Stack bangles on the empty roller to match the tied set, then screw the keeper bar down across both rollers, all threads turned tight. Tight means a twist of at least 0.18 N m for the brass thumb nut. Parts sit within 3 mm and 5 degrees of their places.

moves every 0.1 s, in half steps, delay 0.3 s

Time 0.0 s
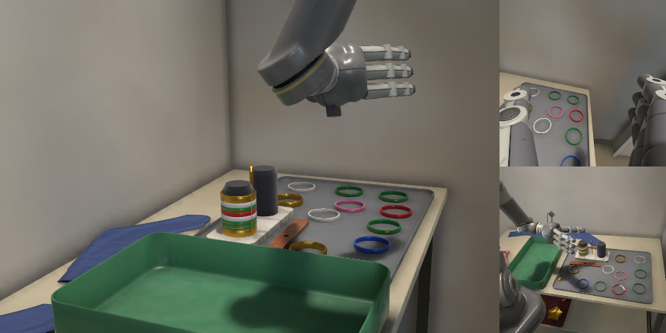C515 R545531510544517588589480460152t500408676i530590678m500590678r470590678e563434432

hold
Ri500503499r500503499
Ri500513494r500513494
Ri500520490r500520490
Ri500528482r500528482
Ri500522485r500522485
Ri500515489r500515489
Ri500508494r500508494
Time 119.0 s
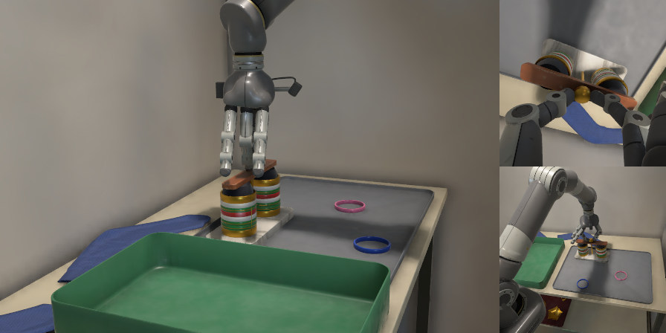C515 R499571535500600500476500403022t500476675i530615665m500521677r470615665e572451492

R500500500500600500500
R500500500500600500500i500495503r500496502e476498472
R500500500500600500500i500495503r500496502
R500500500500600500500i500495503r500495503
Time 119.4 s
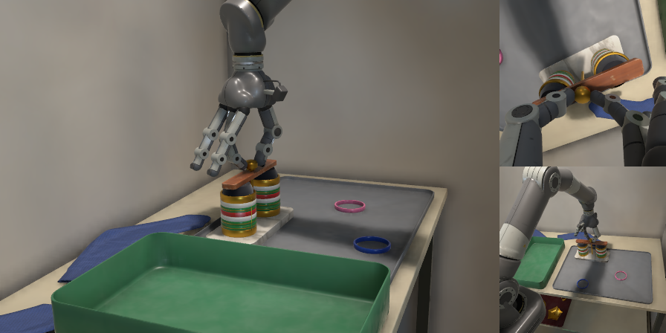C515 R499571535500600500410500457022t500476675i530606671m500521677r470607671e567450485

R500500500500600500500i500497501r500495502
R500500500500600500500
R501500498500600500500i500499500r500497501
R501500498500600500500i500496501r500496502
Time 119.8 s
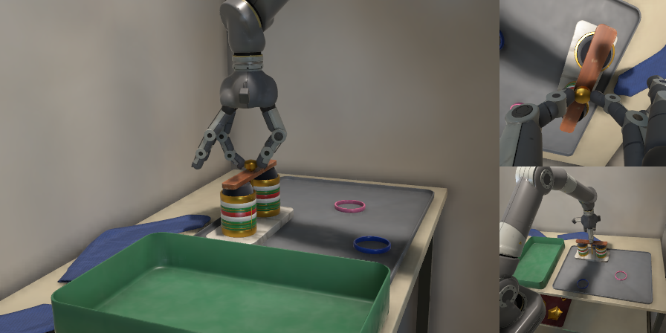C515 R499571535500600500406500533022t500476675i530601674m500521677r470602673e562450479

R501500498500600500500
R500500500500600500500
R500500500500600500500
R501500498501600498500
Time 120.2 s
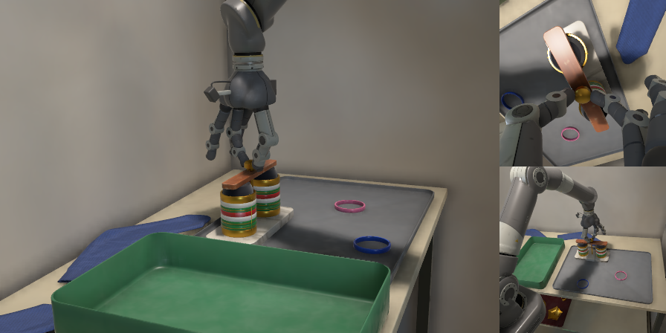C515 R499571535500600500456500590021t500476675i530597675m500521677r470597675e557451474

R501500498501600498500
R501500498502600501500
R501500498502600501500
R501500498500600500500
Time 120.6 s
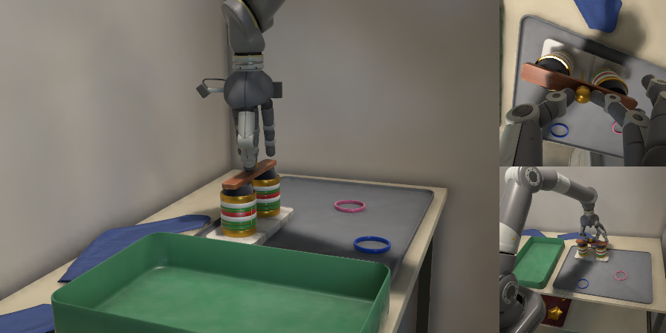C515 R499571535500600500532500595021t500476675i530595676m500521677r470595676e552453468

R500500500500600500500
R501500498500600500500
R501500498501600498500
R500500500501600498500e472530467
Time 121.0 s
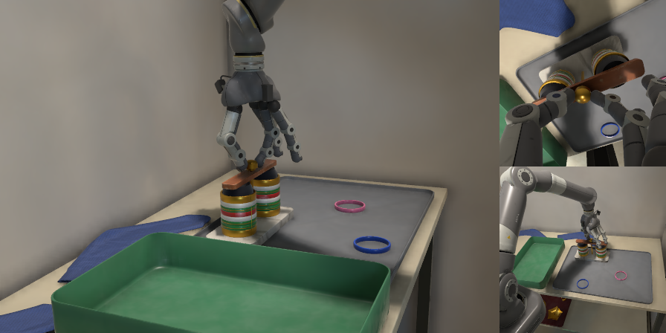C515 R499571535500600500590500544021t500476675i530595675m500521677r470595676e547456462

R501500498500600500500
R501500498500600500500
R500500500500600500500
R500500500500594500500
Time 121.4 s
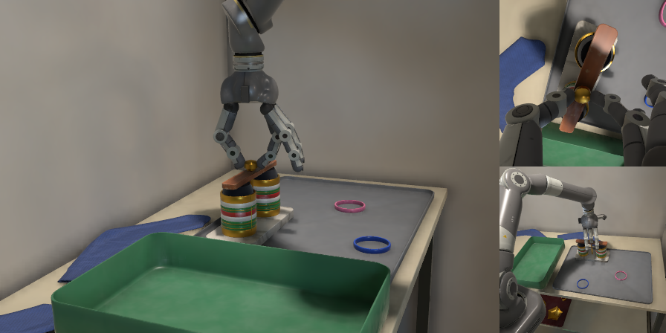C515 R499571535500600500595500468022t500476676i530595675m500521677r470595676e542462455

R501500498500556500500
R500500500500518500500
hold
hold
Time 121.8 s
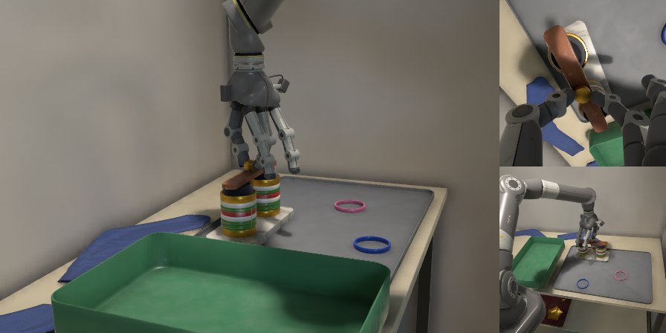C515 R499571535500600500550500414022t500476676i530595675m500521677r470595676e538468450

Rt500511496i500499501m500483494r500499500
Rt500504499i500499500m500494498r500499500
Rt500499500i500500499m500501500r500501500
R501500498498494499500t500498500i500501500m500502500r500501500
R501500498498456499500t500497500i500501500m500503500
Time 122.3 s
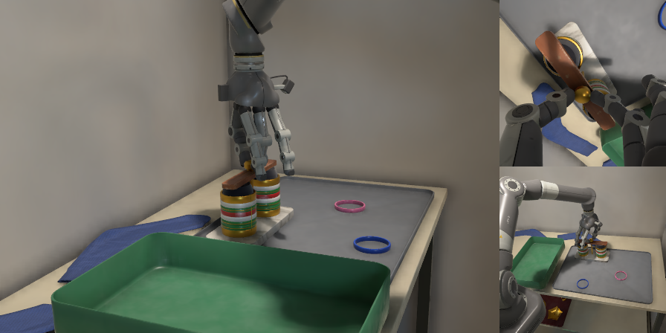C515 R499571535500600500548500412022t500476676i530595676m500521678r470594676e538468450

R500498500500416500500t500497500m500503500
R502496501500402500500t500497500i500501499m500503500r500502499
R502498501500400500500i500507497r500507497
R499500502500400500500i500518490m500502500r500516491
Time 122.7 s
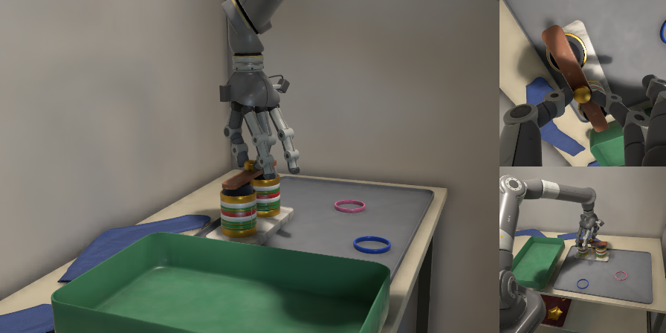C515 R499571535500600500574500433029t500473676i530596676m500524678r470596676e540465453

R500500500500400500500i500520488r500521487
R500498500500400500500i500518488r500518488
R500498500499400502500i500513491r500511491
R500500500499400502500i500509493r500506494
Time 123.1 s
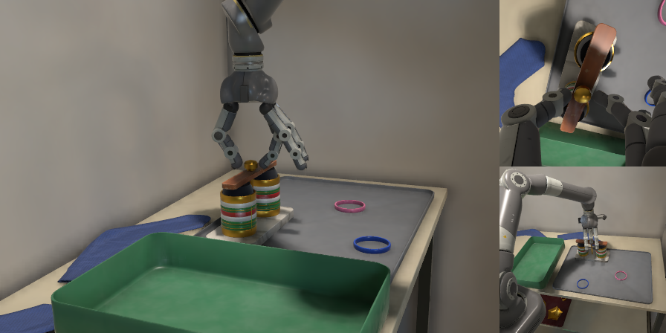C515 R499571535501600500600499505033t500470676i530610668m500527678r470609669e545459459

R502500501500400500500r500505496
R500498500500400500500r500509492
R500500500500400500500
R500500500500400500500i500501499r500505496
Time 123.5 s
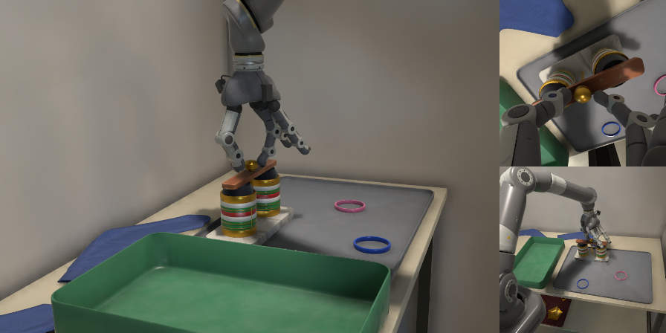C515 R499571535500600500567500574034t500470676i530623658m500527678r470617663e551454465

R500500500498402499500r500504497
R500500500498400499500r500502498
R500500500500400500500
R500498500500400500500
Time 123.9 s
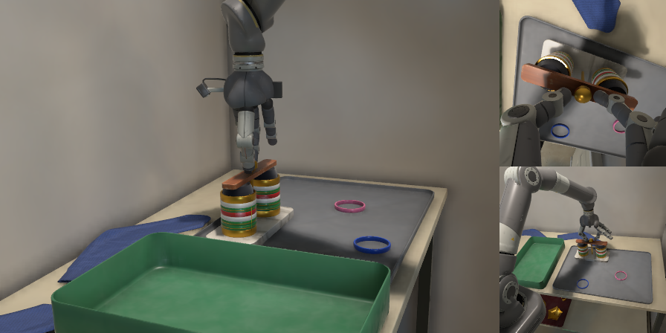C515 R499571535500600500496500600034t500470676i530624657m500527678r470624658e556452472

R500498500500400500500r500502498
R500500500499400502500
R502502501498402499500
R502500501500402500500
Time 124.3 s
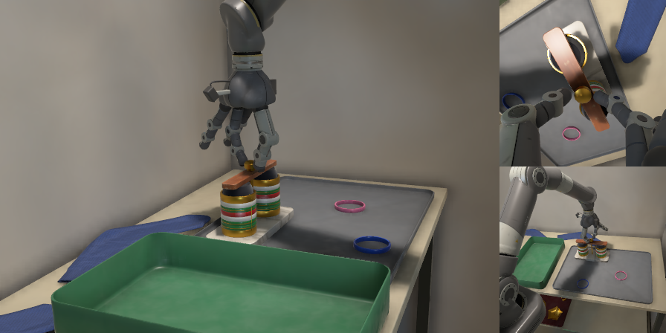C515 R498571535500600501426500567034t500470676i530625657m500527678r470622659e561450477

R500500500500400500500
R501500498500400500500
R500500500500400500500
R500500500500400500500e514502519
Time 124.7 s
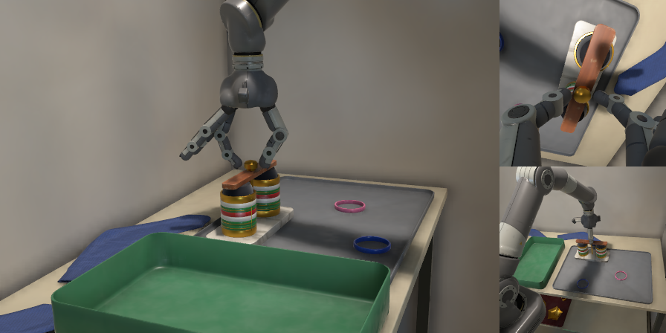C515 R499571535500600500400500496034t500470676i530625657m500527678r470622659e565450483

R500500500498400499500
R501500498498402499500
R502500501500400500500
R502500501500400500500
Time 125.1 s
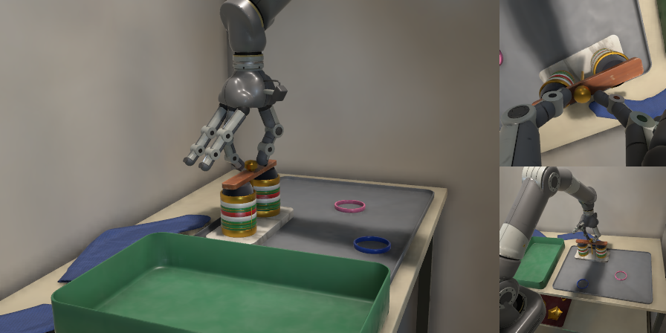C515 R499571535500600500432500426034t500470676i530625657m500527678r470623659e569450488

R500500500500400500500
R500500500500400500500
R500500500500408500500
R500500500500444500500
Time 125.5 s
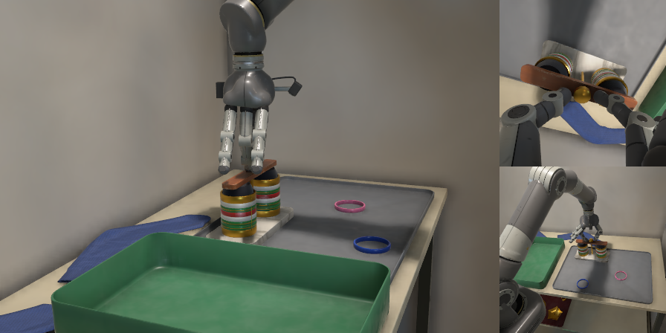C515 R499571535500600500504500400034t500470676i530625657m500527678r470622659e573452493

R500500500500482500500
hold
hold
Rt500509500m500492500r500502498
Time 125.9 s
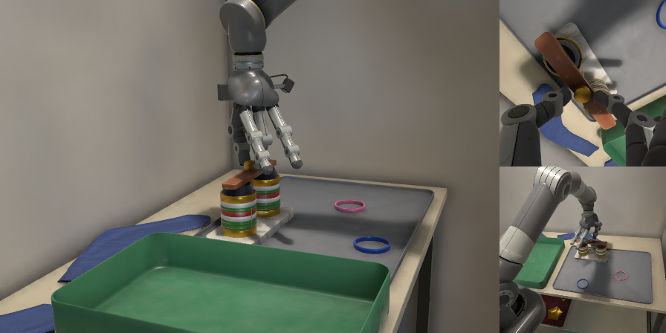C515 R499571535500600500547500412034t500470676i530625657m500527678r470622659e575453496

Rt500502499m500497499
Rt500507498i500496504m500490497r500499500
R500500500500508500500t500501500i500500501m500496500r500503497
R500500500500544500500t500506499i500498501m500493499r500502498
R500500500500582500500t500511497i500497503m500486496r500501499
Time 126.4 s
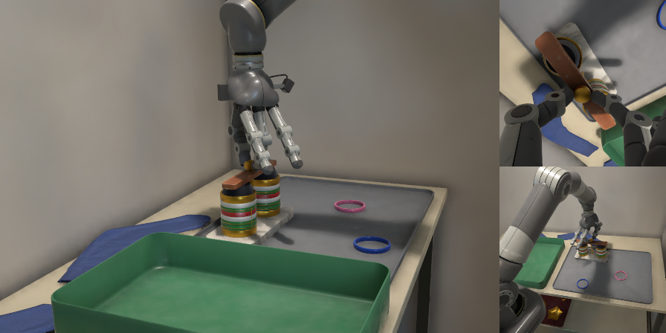C515 R499571535500600500547500412026t500474676i530625657m500523678r470622660e575453496

R498502499500598500500t500516494i500493506m500478491r500496503
R498502499500600500500i500492506r500493505
R500500500500600500500t500516494i500491506m500478491r500494505
R500500500500600500500t500515495i500493505r500496502
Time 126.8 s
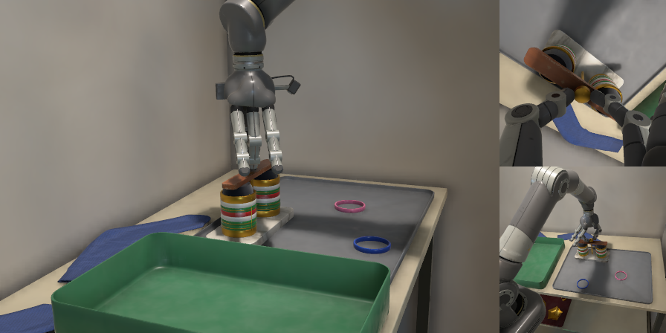C515 R499571535500600500495500400022t500476675i530619662m500521677r470617664e573452493

R500502500500600500500i500492505r500499500
R500502500500600500500i500492505r500499501
R500502500500600500500i500492505r500493504
R500502500500600500500i500494504
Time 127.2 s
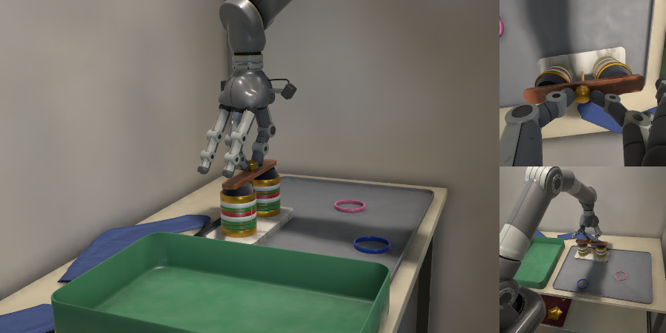C515 R499571535500600500426500432021t500476675i530610669m500521677r470608670e569451488

R500502500500600500500i500495503r500496502
R500502500500602500500i500498501r500496502
R500500500500600500500
R500502500500600500500r500496502
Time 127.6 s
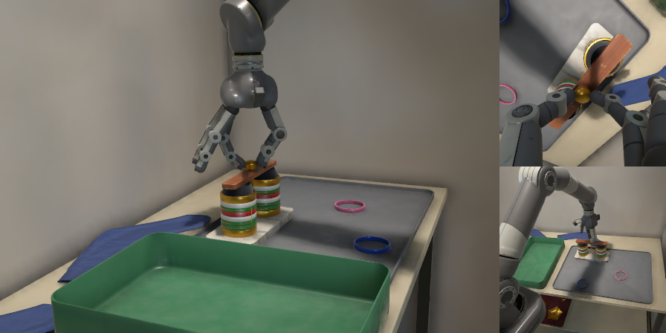C515 R499571535500600500400500504021t500476675i530602674m500521677r470602673e565450483

R501502498500600500500i500499500r500497501
R501502498500600500500
R500502500501600498500i500498501r500497501
R500502500501600498500i500497501r500496501e472508467
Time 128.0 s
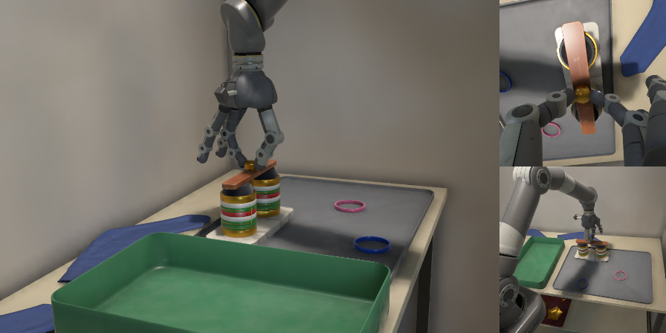C515 R499571535500600500432500574021t500477675i530600674m500521677r470599675e560450477

R501502498500600500500
R501502498500600500500
R501502498500600500500i500498501
R501502498500600500500
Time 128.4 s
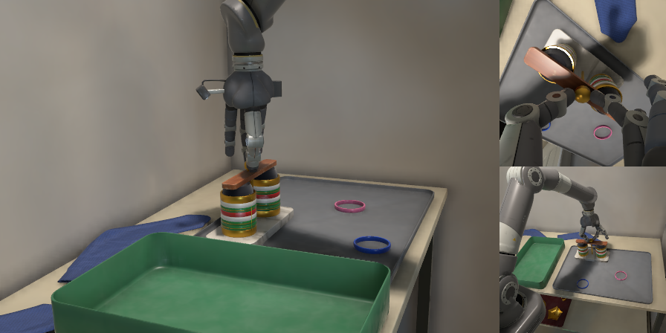C515 R499571535500600500504500600021t500477675i530597675m500521677r470595676e555452471

R501502498500600500500
R501502498501600498500
R501502498501600498500
R501502498500600500500
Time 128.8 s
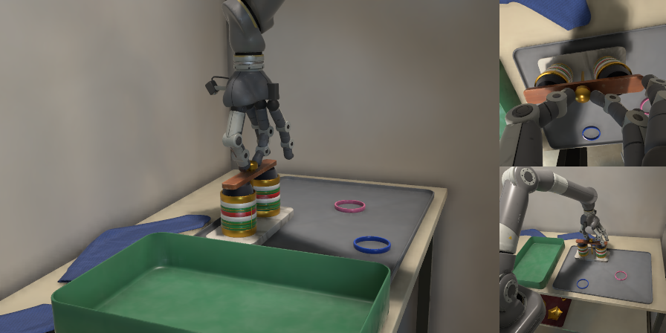C515 R499571535500600500573501568021t500477675i530595676m500521677r470594676e550454465

R501502498500600500500
R500502500501600498500
R501502498501600498500
R501502498500600500500
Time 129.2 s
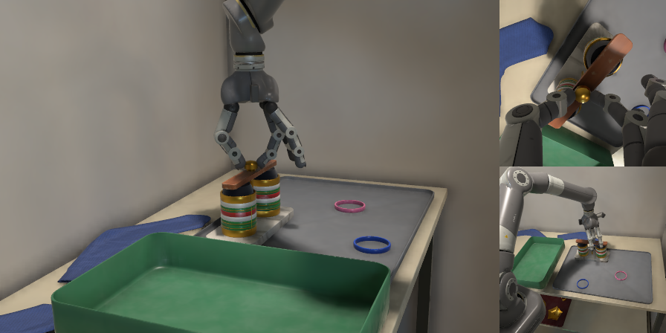C515 R499571535500600500600500497021t500477675i530595676m500521677r470594676e545459459

R500502500500600500500
R500502500500592500500
R500502500500558500500
hold
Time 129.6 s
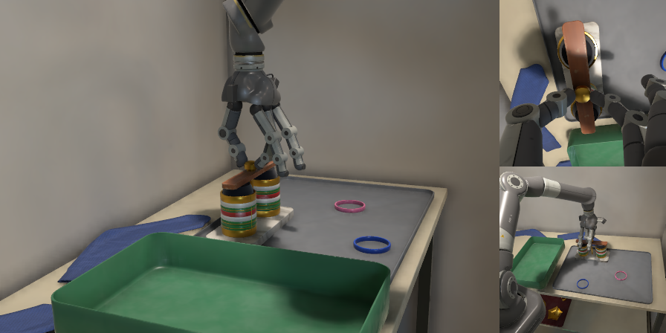C515 R499571535500600500569500427021t500477675i530595676m500521677r470594676e539465452

hold
hold
R500502500498500499500t500507498m500488496
Rt500501500m500499500
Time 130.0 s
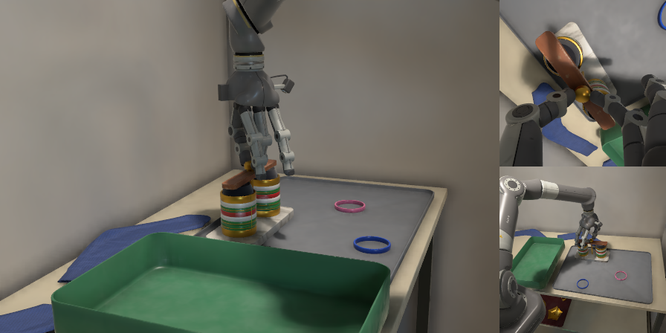C515 R499571535500600500548500412021t500477675i530595676m500521677r470594676e538467450

Rt500499500m500501500
R501502498500494500500t500497500m500502500
R501502498500456500500t500496500m500503500
R500500500500416500500i500502499m500503500r500502499
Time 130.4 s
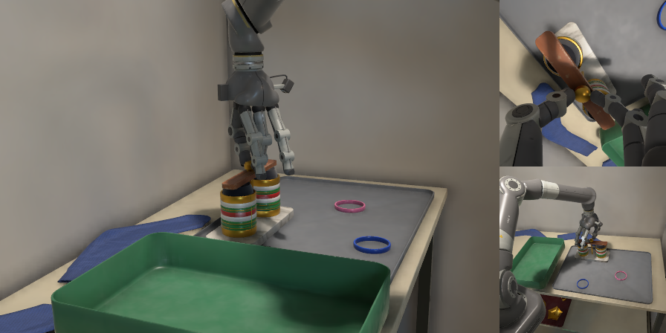C515 R499571535500600500548500412024t500476676i530595676m500522678r470594676e538468451

R502498501500402500500t500498500i500504498r500504498
R502498501500400500500i500508496m500502500r500509496
R500498500500400500500t500499500i500517490r500518490
R499498502500400500500t500499500i500518489m500502500r500517490
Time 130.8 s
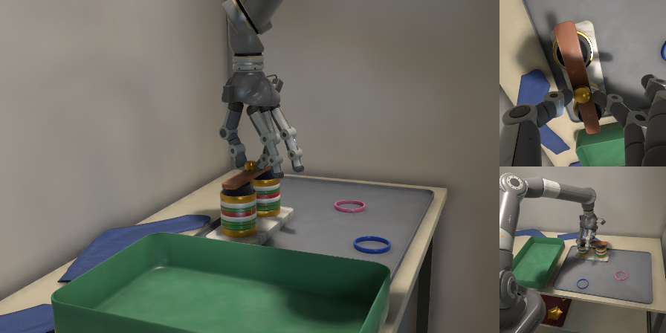C515 R499571535500600500586500448030t500472676i530596676m500525678r470595675e541463454

R500500500500400500500i500516489r500515490
R500500500499400502500t500499500i500513490r500511492
R500498500499400502500i500509493r500508494
R502498501500400500500i500506495r500506496
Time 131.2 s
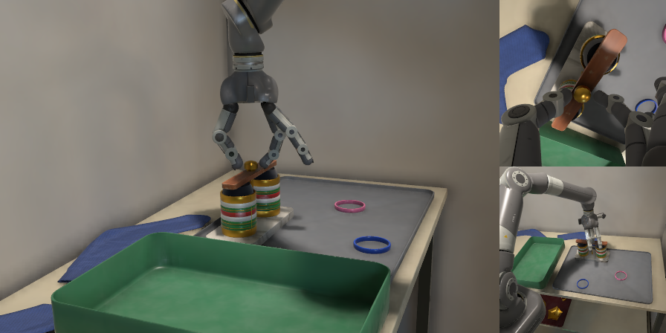C515 R499571535500600500597499524033t500471676i530615665m500527678r470613665e546457461

R500500500500400500500i500503497r500505497
R500500500500400500500r500503497
R500498500498400499500
R500500500500402500500i500501499r500502498
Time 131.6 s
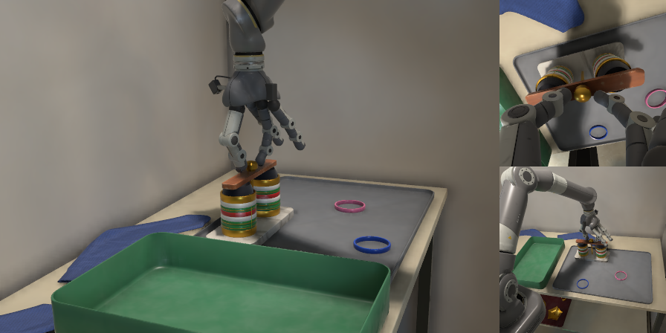C515 R499571535500600500552500586034t500470676i530623658m500527678r470623658e552453467

R500502500500402500500
R500500500500400500500r500505496
R499498502500400500500r500504496
R500500500498400499500r500502498e517498521
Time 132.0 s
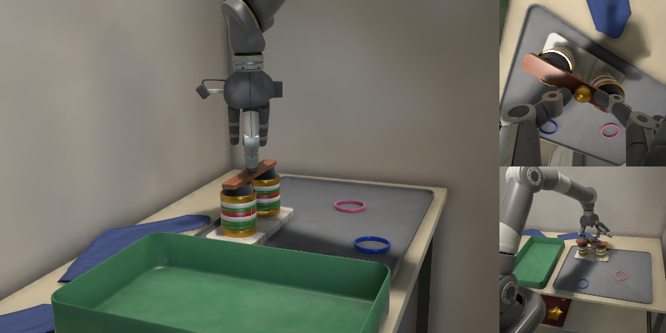C515 R499571535500600500477500597034t500470676i530624657m500527678r470622660e557451473

R500500500498400499500
R500500500500400500500
R501500498500400500500
R501500498500400500500
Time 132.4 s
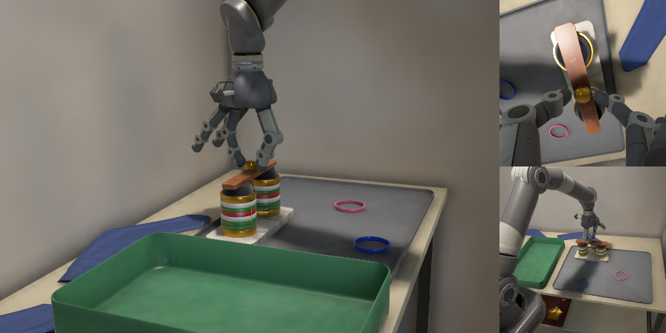C515 R499571535500600500414500552034t500470676i530624657m500527678r470625657e561450479

R500500500500400500500
R500500500498400499500
R500500500498402499500
R500500500500402500500
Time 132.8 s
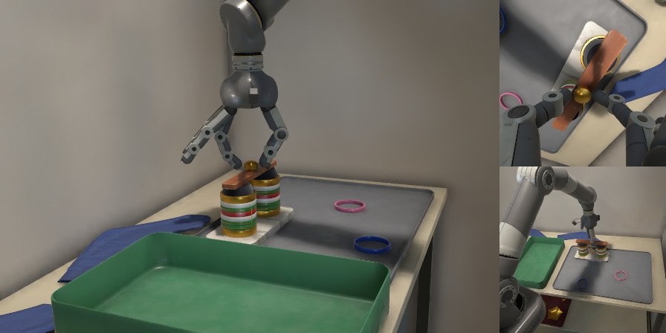C515 R499571535500600501403500476034t500470676i530624657m500527678r470625657e566450484

R501500498500400500500
R501500498500400500500
R502500501500400500500
R502500501498400499500
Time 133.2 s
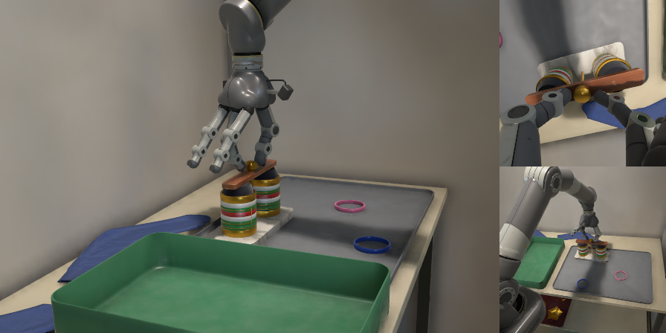C515 R499571535500600500448500415034t500470676i530624657m500527678r470625657e570451490

R500500500498400499500
R499500502499408502500
R500500500499444502500
hold
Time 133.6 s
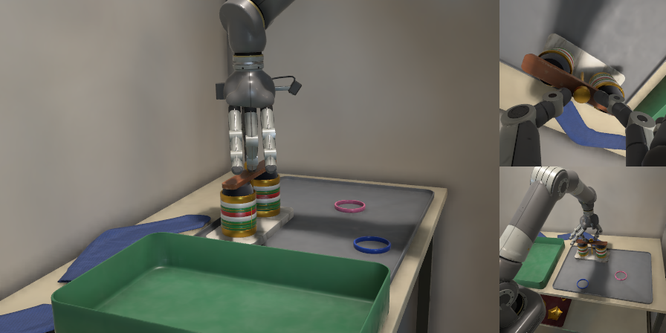C515 R499571535501600500523500403034t500470676i530624657m500527678r470625657e574452495

hold
hold
Rt500504500m500497500
Rt500510500m500490500
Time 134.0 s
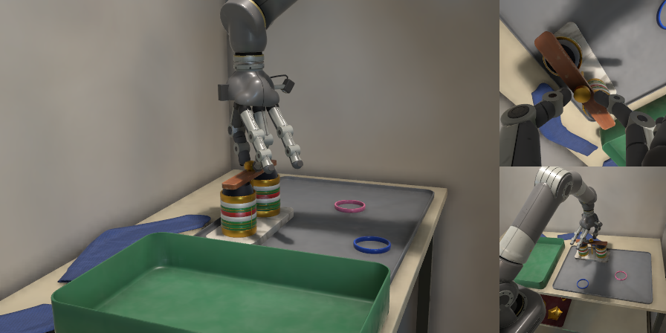C515 R499571535500600500547500412034t500470676i530624657m500527678r470625657e576453497

Rt500504499i500499501m500495499r500499501
R500500500500508500500t500501500i500501500m500498500r500499500
R500500500500544500500t500503499i500500501m500496499
R500502500501580498500t500510497i500495504m500487496r500495504
R498502499501596498500t500515495i500493506m500478492r500495505
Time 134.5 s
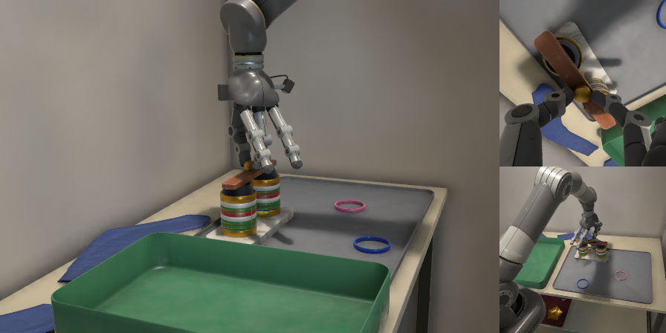C515 R499571535500600500545500411025t500475676i530624657m500523678r470624657e576453496

R498500499500600500500t500516494i500490508m500477491r500493506
R500500500500600500500i500493505r500492506
R500500500500600500500i500495504r500492506
R500500500500600500500i500498501r500492505
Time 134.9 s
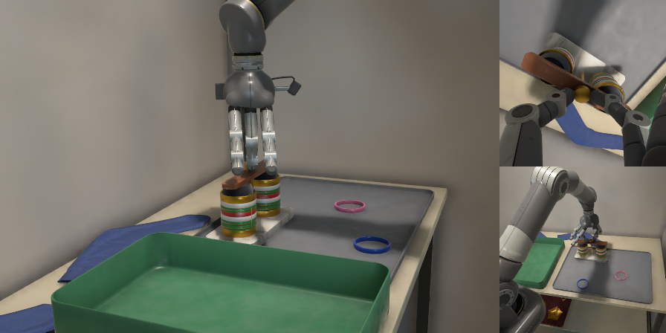C515 R499571535500600500486500401021t500476676i530617664m500521677r470620661e572451492

R500502500500600500500r500492505
R500502500500600500500i500501499r500492505
R500500500500600500500r500492505
R500500500500600500500r500492505
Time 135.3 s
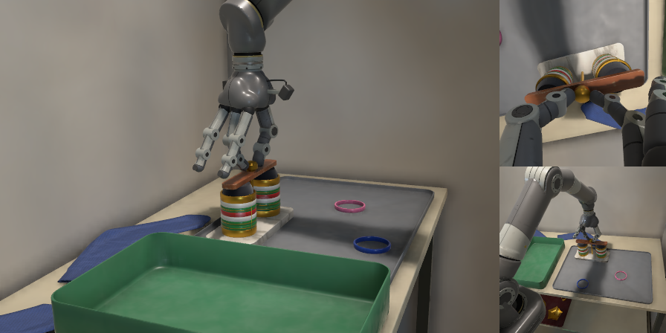C515 R499571535500600500420500440021t500476675i530607671m500520677r470611668e568450487

R500502500500600500500i500504497r500491504
R501502498501600498500
R501500498501600498500r500495502e475502466
R500500500500600500500
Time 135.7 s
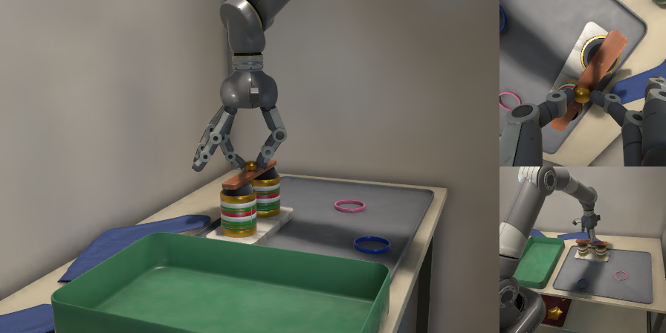C515 R499571535500600500401500514021t500476675i530604673m500520677r470601673e564450482

R501502498500600500500
R501502498500600500500
R501500498500600500500
R501500498500600500500
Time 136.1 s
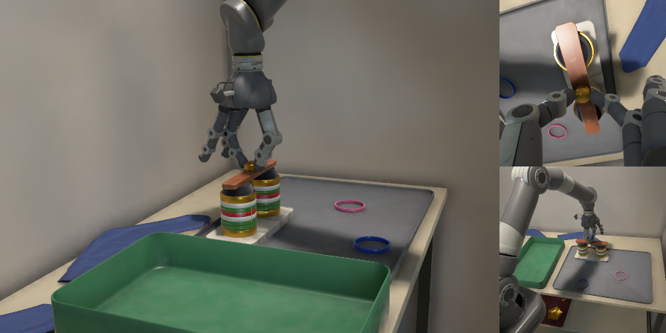C515 R499571535500600500439500580021t500476675i530602674m500521677r470595676e558451475

R501502498500600500500
R501502498500600500500
R501500498501602498500
R501500498501600498500
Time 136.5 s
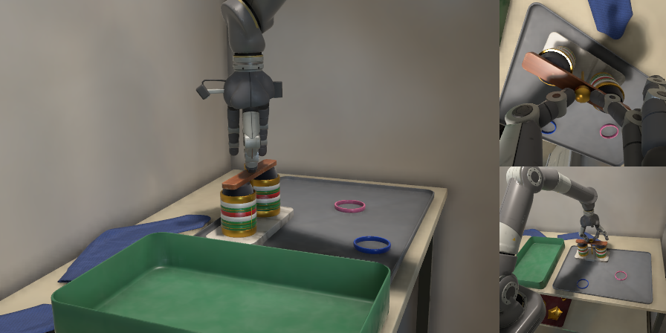C515 R499571535500600500513500599021t500476675i530602674m500521677r470595676e554452470

R501502498500600500500
R501502498500600500500
R501500498500600500500
R501500498500600500500
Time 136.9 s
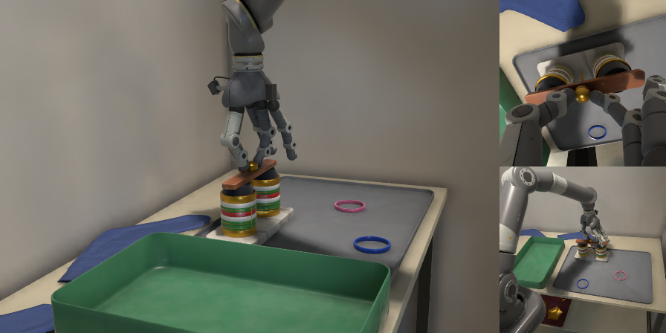C515 R499571535500600500579500561021t500476675i530602674m500521677r470595676e549456463

R500502500500600500500
R500502500501600498500
R498500499501600498500
R498500499500600500500
